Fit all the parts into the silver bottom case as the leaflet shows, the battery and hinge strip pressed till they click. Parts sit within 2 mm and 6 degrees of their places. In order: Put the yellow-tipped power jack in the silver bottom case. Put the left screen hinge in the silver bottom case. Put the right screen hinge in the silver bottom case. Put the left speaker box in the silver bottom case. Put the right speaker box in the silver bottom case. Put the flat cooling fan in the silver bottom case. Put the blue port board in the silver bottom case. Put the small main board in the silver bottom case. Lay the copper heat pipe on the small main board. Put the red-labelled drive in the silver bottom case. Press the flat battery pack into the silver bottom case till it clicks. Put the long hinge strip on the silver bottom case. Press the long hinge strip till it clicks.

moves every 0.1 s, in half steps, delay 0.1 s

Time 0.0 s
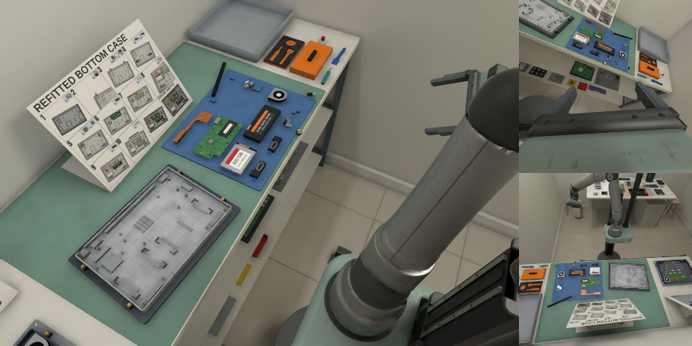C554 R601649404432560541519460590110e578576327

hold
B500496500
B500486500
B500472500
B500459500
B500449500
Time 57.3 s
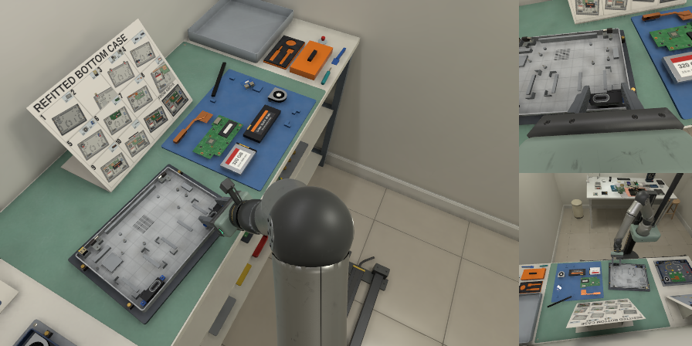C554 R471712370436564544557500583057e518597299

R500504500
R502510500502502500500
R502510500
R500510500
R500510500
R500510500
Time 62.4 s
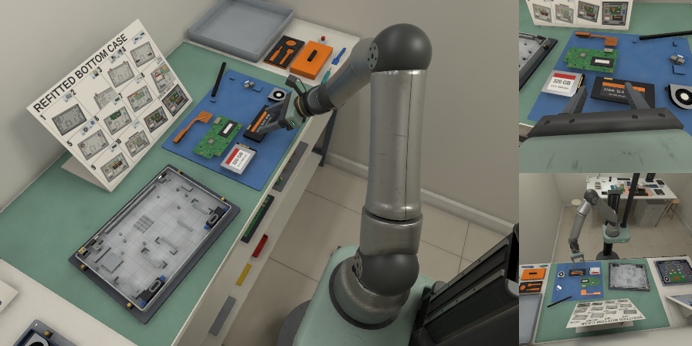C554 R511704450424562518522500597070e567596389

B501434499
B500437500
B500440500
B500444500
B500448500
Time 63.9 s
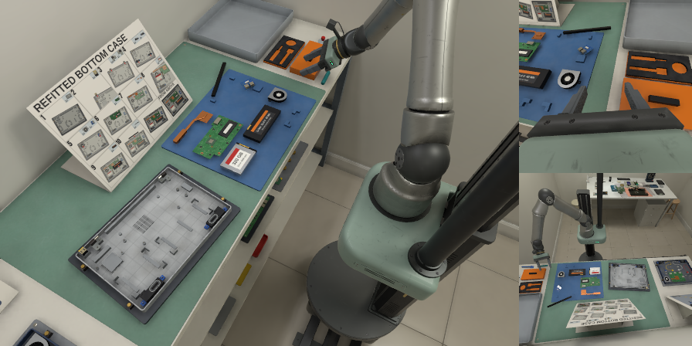C554 R541704508424562518522500597070e595596443

R490496488500482500500
R483492481500470502500
R476490474500458502500
R470492471500452502500
R469494469500450502500
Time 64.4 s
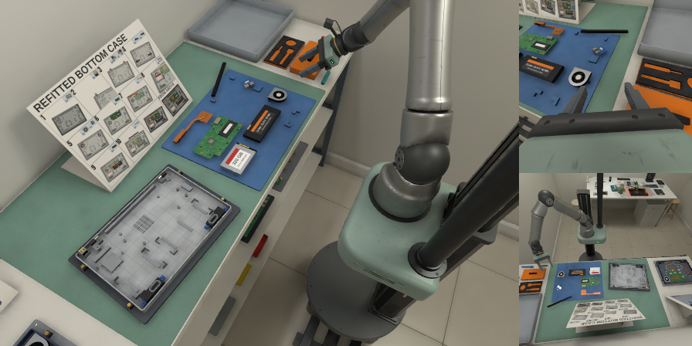C554 R536702503421561497495500600070e592599447

R471494467500448502500
R471496467500446502500
R471500469500448502500
R471502469500448502500
R471504467498448502500
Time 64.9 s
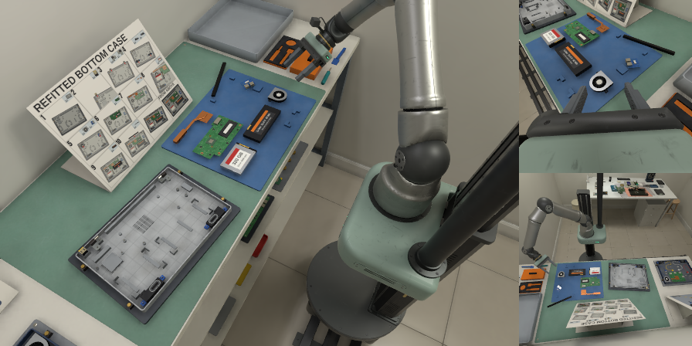C554 R527702493434560455444499583070e585608454

R471510467498448500500
R471516469498448500500
R474522472498452502500
R481528479498466502500
R488530486500480500500
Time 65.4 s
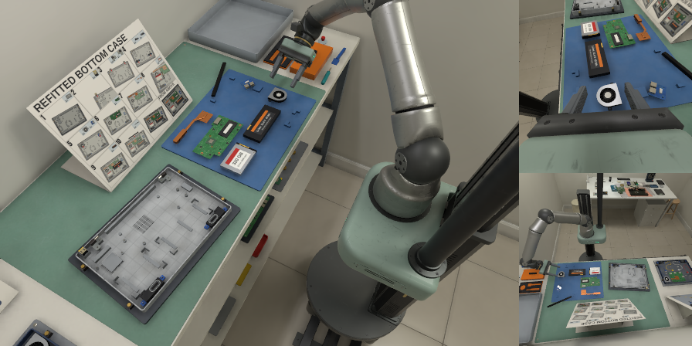C554 R520707486459558430413500550070e574620460

R493522493500490500500
R498514498
hold
R500502500
hold
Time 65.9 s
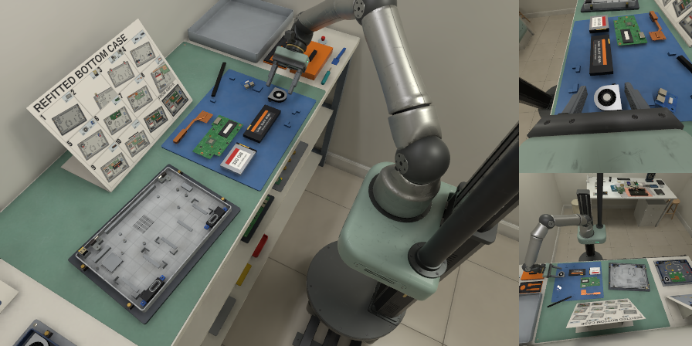C554 R519710485463558428411500546070e573622461

hold
hold
R500512502
R500522502
R500522502500500502500
R500518500
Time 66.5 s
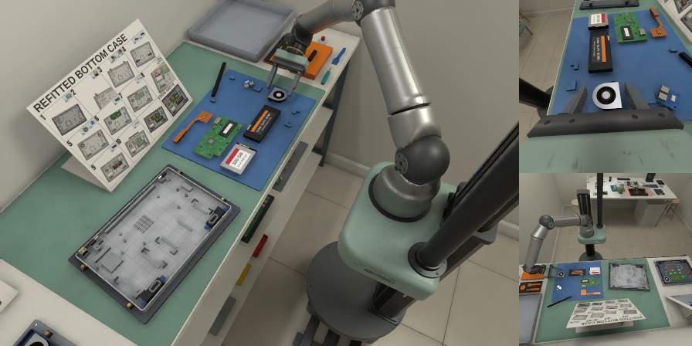C554 R519714485462558428411500546070e572625462

R500514500
R500508500
hold
R500502500500500500460
R500500500500500500460
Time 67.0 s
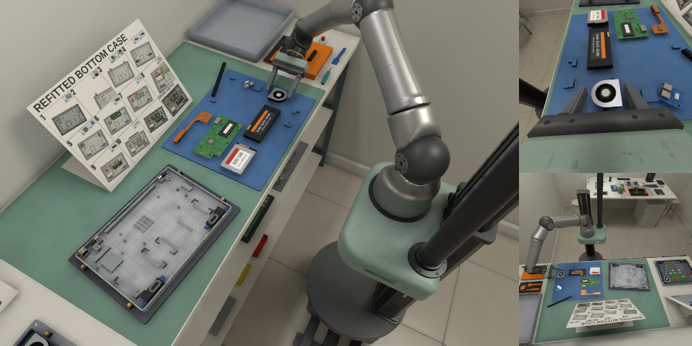C554 R519716485462558428411499546064e572626463

R500500500500500500460
R500500500500500500490
R500500500500500500490
R500500500500500500490
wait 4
R495484493
R487470482
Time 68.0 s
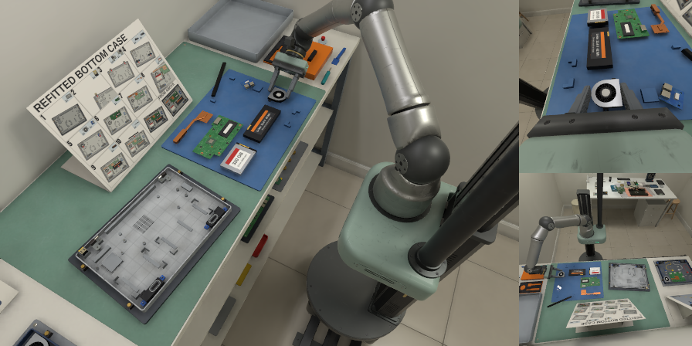C554 R518714484462558428411499546054e572625462

R470464459500502500500
R456466436
R446470422
R440474417500502500500
R439480415
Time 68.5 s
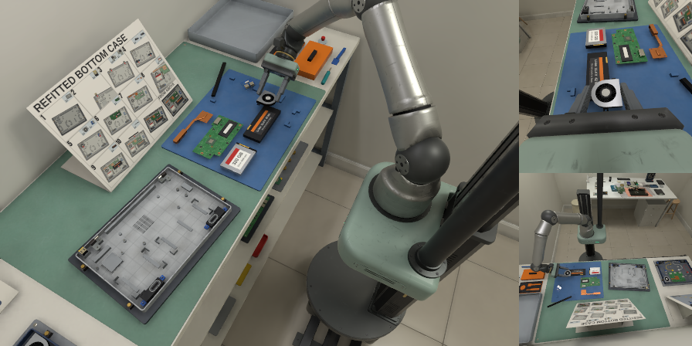C554 R506706467461558429412499548054e568613453

R439484413500502500500
R439486413
R439486415500502500500
R437488415
R437490413500502500500
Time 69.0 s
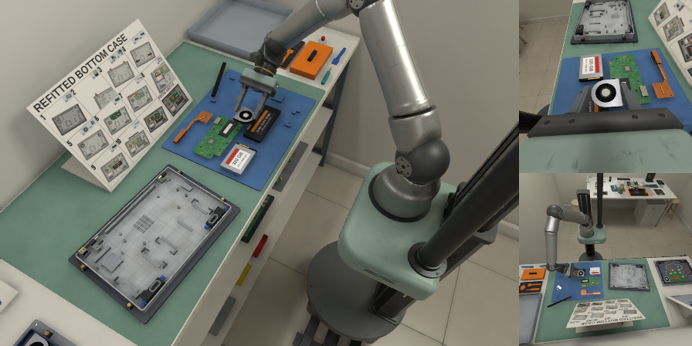C554 R489702443460558429413499549054e561605442

R439492413500504500500
R439492413
R437492413500502500500
R437494413500502500500e476494474
R439496413
